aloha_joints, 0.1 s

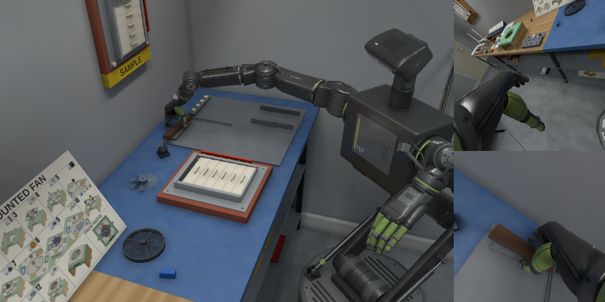R joints 101 69 -112 44 86 -59 32, 484 -705 836, -9 11 -99, 60 -79 -14, 30, tips 15 16 124, 15 77 126, 7 44 74, -10 40 66, -22 39 60. L joints 102 87 -62 140 92 -93 53, 321 299 1001, 0 0 -100, -100 0 0, 96, tips 15 12 123, 21 -106 124, 4 -106 125, -13 -107 122, -28 -104 102. Torso joints 291. Base. Camera 976 776 1744, -36 -74 -56, -89 46 -3
[1.781, 1.514, -1.074, 2.436, 1.603, -1.630, 0.916, 1.00, 0.015, 0.012, 0.123, 0.021, -0.106, 0.124, 0.004, -0.106, 0.125, -0.013, -0.107, 0.122, -0.028, -0.104, 0.102, 1.771, 1.201, -1.963, 0.777, 1.506, -1.035, 0.552, 0.31, 0.015, 0.016, 0.124, 0.015, 0.077, 0.126, 0.007, 0.044, 0.074, -0.010, 0.040, 0.066, -0.022, 0.039, 0.060, 0.291, 0.000, 0.000, 0.000]

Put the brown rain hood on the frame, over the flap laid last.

[1.780, 1.514, -1.074, 2.436, 1.603, -1.630, 0.916, 1.00, 0.015, 0.012, 0.123, 0.021, -0.106, 0.124, 0.004, -0.106, 0.125, -0.013, -0.107, 0.122, -0.028, -0.104, 0.102, 1.771, 1.201, -1.963, 0.776, 1.505, -1.035, 0.552, 0.26, 0.015, 0.021, 0.124, 0.015, 0.071, 0.126, 0.007, 0.044, 0.074, -0.010, 0.041, 0.066, -0.021, 0.039, 0.059, 0.291, 0.000, 0.000, 0.000]
